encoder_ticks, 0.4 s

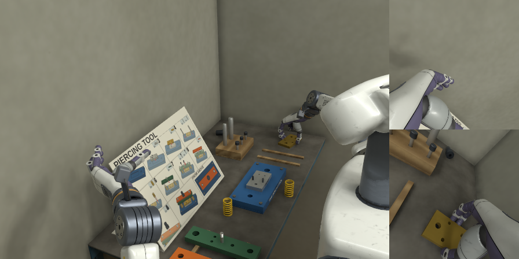R joints 57 82 -69 36 122 -50 -44, 434 -816 835, 0 -1 -100, 97 -24 0, 51, tips 15 14 124, 23 79 125, 6 79 125, -10 41 57, -21 41 52. L joints 46 26 -24 120 36 -49 113, 586 46 1196, 28 -95 13, -96 -28 2, 96, tips 15 12 123, 21 -106 124, 4 -106 125, -13 -107 122, -28 -104 102. Torso joints 617. Base. Camera 43 628 1632, 46 -77 -45, -87 -48 -6
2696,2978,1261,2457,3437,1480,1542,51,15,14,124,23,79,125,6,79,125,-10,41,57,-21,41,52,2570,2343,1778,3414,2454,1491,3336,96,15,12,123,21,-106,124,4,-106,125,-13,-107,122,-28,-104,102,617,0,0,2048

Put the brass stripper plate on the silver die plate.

2718,2997,1267,2487,3403,1466,1572,36,16,36,121,22,68,124,6,68,123,-10,43,56,-22,42,51,2569,2345,1779,3416,2455,1491,3336,96,15,12,123,21,-106,124,4,-106,125,-13,-107,122,-28,-104,102,617,0,0,2048
